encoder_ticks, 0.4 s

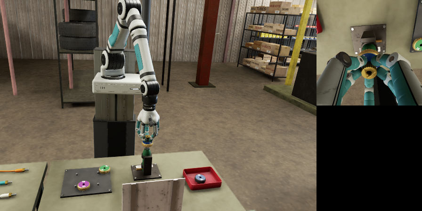R joints -26 31 118 0 31 166, 472 202 203, 0 0 -100, -77 -64 0, 24, tips 0 -20 147, 19 -6 146, 12 16 146, -12 16 147, -19 -7 147. Torso joints 892. Base. Camera 1567 128 786, -93 10 -35, 8 99 6
1753,2399,3393,2049,2397,3934,24,0,-20,147,19,-6,146,12,16,146,-12,16,147,-19,-7,147,892,0,0,2048

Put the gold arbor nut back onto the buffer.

1753,2400,3393,2050,2397,3624,33,0,-24,147,23,-8,146,14,20,146,-15,20,147,-23,-8,147,892,0,0,2048
